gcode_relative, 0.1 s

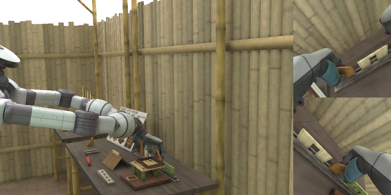R 956 68 59, 11 -33 -94, 97 22 4, 2, tips 22 45 154, 34 68 155, 9 68 155. L 899 329 61, 5 0 -100, -98 -21 -5, 3, tips 21 -44 154, 34 -67 155, 9 -67 155. Base. Camera 535 -1655 672, 20 97 -13, 98 -21 -3

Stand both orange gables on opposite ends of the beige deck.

T1 G91 G1 X0.0 Y0.0 Z0.0 A0.0 B0.0 C0.0 S0.0
T1 M100 (thumb) 1.1 7.8 -4.2
T1 M100 (index) -1.6 -4.1 -1.9
T1 M100 (middle) -0.2 -5.1 -2.9
T2 G91 G1 X0.0 Y0.0 Z0.0 A0.0 B0.0 C0.0 S0.0
T2 M100 (thumb) 2.0 -9.6 -5.2
T2 M100 (index) -1.1 4.3 -2.2
T2 M100 (middle) 0.0 4.0 -2.2
